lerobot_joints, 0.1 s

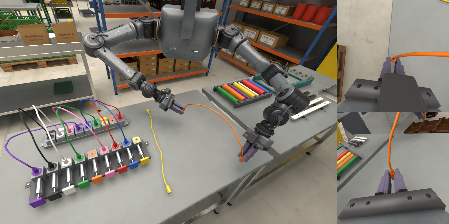R joints 82 44 -116 117 -4 5 -101, 403 34 117, 6 89 -45, 97 -17 -19, 14. L joints 62 46 -51 71 -74 -12 40, 650 316 118, 36 -32 -88, -85 -50 -17, 14. Torso joints 445. Base. Camera 1082 15 678, -76 -6 -65, -14 99 7
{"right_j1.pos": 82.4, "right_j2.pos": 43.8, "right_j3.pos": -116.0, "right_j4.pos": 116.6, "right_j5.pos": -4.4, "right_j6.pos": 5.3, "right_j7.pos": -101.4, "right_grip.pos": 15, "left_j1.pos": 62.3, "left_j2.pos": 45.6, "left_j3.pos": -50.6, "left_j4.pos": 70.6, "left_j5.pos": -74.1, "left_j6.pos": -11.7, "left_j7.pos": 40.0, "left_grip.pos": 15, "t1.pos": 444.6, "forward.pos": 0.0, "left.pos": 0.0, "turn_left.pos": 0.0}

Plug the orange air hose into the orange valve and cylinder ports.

{"right_j1.pos": 78.4, "right_j2.pos": 44.8, "right_j3.pos": -116.1, "right_j4.pos": 116.2, "right_j5.pos": 4.4, "right_j6.pos": 2.0, "right_j7.pos": -112.1, "right_grip.pos": 0, "left_j1.pos": 61.5, "left_j2.pos": 44.5, "left_j3.pos": -48.0, "left_j4.pos": 65.8, "left_j5.pos": -73.5, "left_j6.pos": -5.4, "left_j7.pos": 44.2, "left_grip.pos": 0, "t1.pos": 444.5, "forward.pos": -0.1, "left.pos": -0.1, "turn_left.pos": 0.0}
